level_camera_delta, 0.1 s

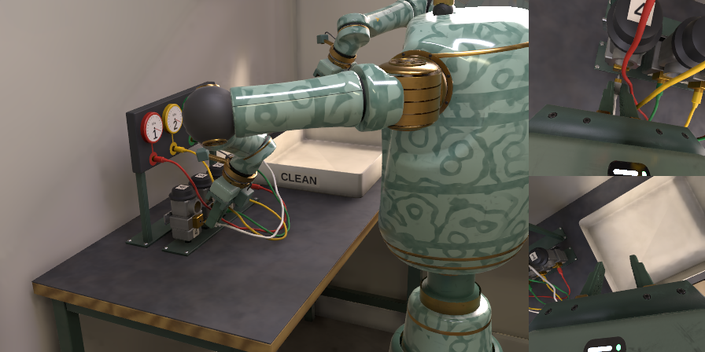R 135 390 1641, -36 88 32, 67 0 75, 45. L -132 556 1257, -45 86 22, 44 1 90, 11. Camera 628, -1 34 94, 100 4 0

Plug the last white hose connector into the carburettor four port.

R500500500 L496502502500500500489
